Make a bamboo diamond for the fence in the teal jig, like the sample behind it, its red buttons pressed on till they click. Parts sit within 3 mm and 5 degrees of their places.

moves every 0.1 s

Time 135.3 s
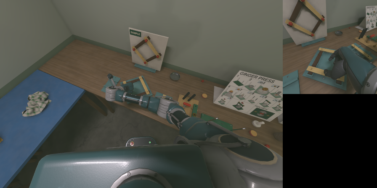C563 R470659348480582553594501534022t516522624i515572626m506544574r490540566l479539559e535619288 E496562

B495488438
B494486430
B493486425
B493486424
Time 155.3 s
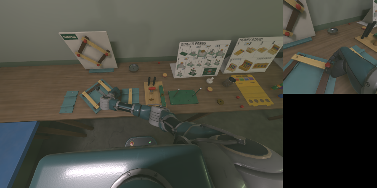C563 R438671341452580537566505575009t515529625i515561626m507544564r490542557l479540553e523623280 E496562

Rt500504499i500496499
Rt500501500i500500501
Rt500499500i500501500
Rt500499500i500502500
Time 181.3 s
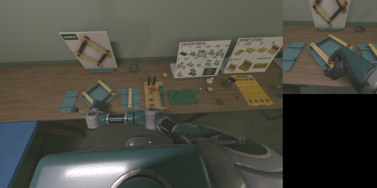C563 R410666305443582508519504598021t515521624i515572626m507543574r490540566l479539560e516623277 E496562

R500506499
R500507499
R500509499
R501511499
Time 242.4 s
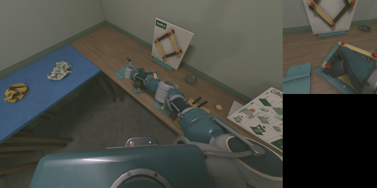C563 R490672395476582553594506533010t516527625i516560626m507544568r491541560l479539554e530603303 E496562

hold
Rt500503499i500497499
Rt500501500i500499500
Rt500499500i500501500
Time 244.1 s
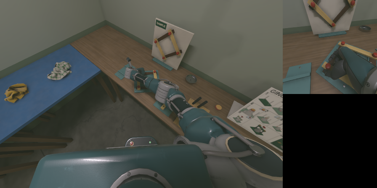C563 R490671394476582553594506533021t515522624i516572626m507543574r490540566l479539559e531603303 E496562

R498486498r500501500
R494486497
R490490496
R486495494e491496502
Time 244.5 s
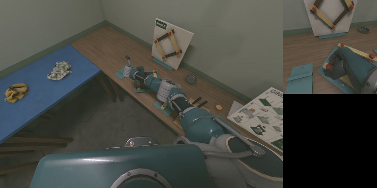C563 R488666394476582553594506533021t515522624i516572626m507543574r490540566l479539560e532602304 E496562

R485499494e488496502
R488503495e488496501
R492505496e489497501
R497506498e492497501
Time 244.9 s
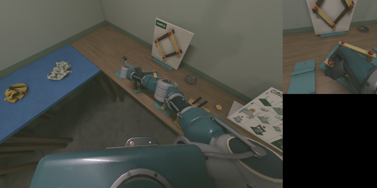C563 R483667392476582553594506533021t515522624i516572626m507543574r490540566l479539560e529601305 E496562

R499506498e494498500
R500505499
R500506498
R500508498i499501499
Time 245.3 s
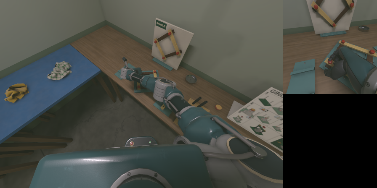C563 R483669392476581553594505534021t515522624i516571626m507543574r490540566l479539560e527601305 E496562

R500510498
R499512498i498502500
R498512498
Ri497503501
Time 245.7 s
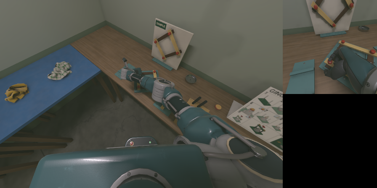C562 R483670394477581554594504533020t515522624i517570624m507543574r490540566l479539560e525601305 E496562

hold
Ri497504501
Ri497504501
R499510497t500493500i496512501
R499507497t500492500i496516501
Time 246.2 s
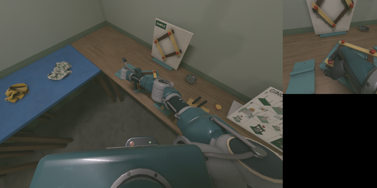C562 R483670394477581554594504533022t515521624i516571624m507543574r490540566l479539560e525601306 E496562

R500502498i496517501
R501497498t500496500i496516500
R504489498i496515500
R504478497
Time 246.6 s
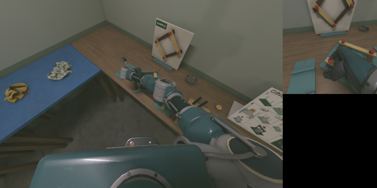C563 R483668392477582553594505533037t515514624i512588625m507543574r490540566l479539560e528600305 E496562

R509468494i502495500
R518465489i503491500e539493507
R529468483i503491500e550494504
R539474479e555497498
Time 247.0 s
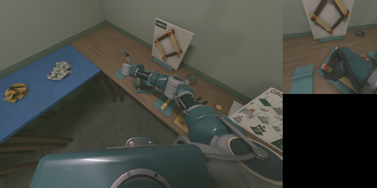C563 R489656389476582553594506534035t515513624i514583625m507543574r490540566l479539560e544599307 E496562

R545481475e557499492
R548485474e556498488
R547487474e554496485
R546487475e551494483
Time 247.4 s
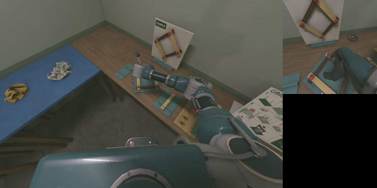C563 R509647378476581553594506534034t515513624i515580625m507543574r490540566l479539560e567597303 E496562

R542488477e545492482
R537490480e538492483
R529492484e529493486
R521495488e521494489
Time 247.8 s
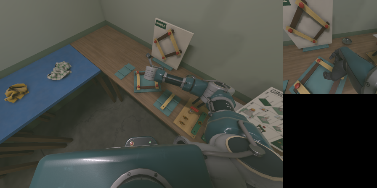C563 R525643371476582553594506534034t515513624i515580625m507543574r490540566l479539560e584594296 E496562

R512496492
R504498496
hold
hold
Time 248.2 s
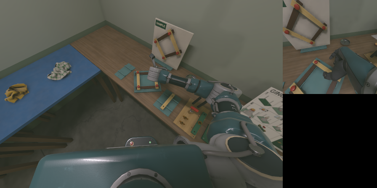C563 R528642369476582553594506534034t515513624i515580625m507543574r490540566l479539560e587593294 E496562

hold
hold
hold
hold
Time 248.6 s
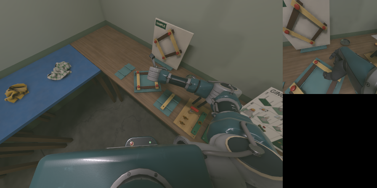C563 R528642369476582553594506534034t515513624i515580625m507543574r490540566l479539560e587593294 E496562

hold
hold
hold
hold
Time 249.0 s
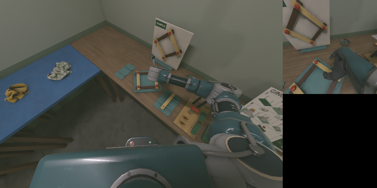C563 R528642369476582553594506534034t515513624i515580625m507543574r490540566l479539560e587593294 E496562

done
